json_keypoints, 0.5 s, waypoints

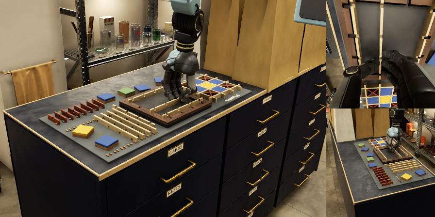R 620 15 51, 8 -1 -100, 99 -8 8, 0, tips 0 -13 176, 30 9 178, 0 10 178, -30 11 178. Base. Camera -117 997 574, 58 -70 -42, -76 -65 2
{"arm": {"points": [610.4, 16.5, 170.4, 610.1, 15.9, 50.0, 630.2, 14.3, 51.6], "thumb": [0.0, -13.3, 175.7], "index": [30.3, 9.3, 178.0], "middle": [0.0, 10.2, 177.7], "ring": [-30.3, 10.9, 178.0]}, "base": [0.0, 0.0, 0.000]}

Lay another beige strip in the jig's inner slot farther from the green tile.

{"arm": {"points": [610.1, 18.2, 170.2, 608.1, 16.7, 49.6, 632.1, 14.7, 51.7], "thumb": [0.0, -15.8, 175.4], "index": [30.3, 11.4, 177.5], "middle": [0.0, 12.4, 177.2], "ring": [-30.3, 13.2, 177.6]}}
